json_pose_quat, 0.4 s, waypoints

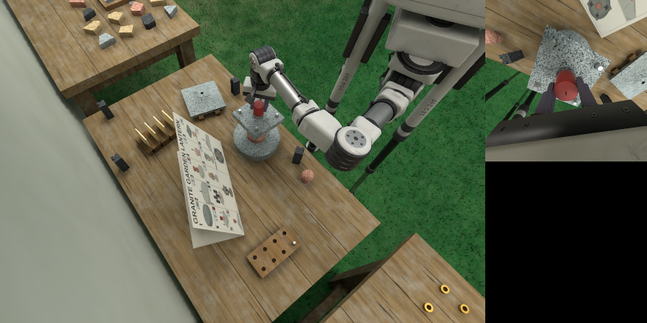R 381 -415 233, -1 0 -100, 18 -98 0, 39. Base. Camera 1000 -212 1042, -42 -18 -89, -40 92 0
{"arm": {"position": [0.381, -0.415, 0.233], "rotation": [0.001, 0.996, 0.089, -0.004], "gripper": 0.039}, "base": [0.000, 0.000, 0.000]}

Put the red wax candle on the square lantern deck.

{"arm": {"position": [0.382, -0.415, 0.224], "rotation": [0.001, 0.996, 0.086, -0.002], "gripper": 0.029}}
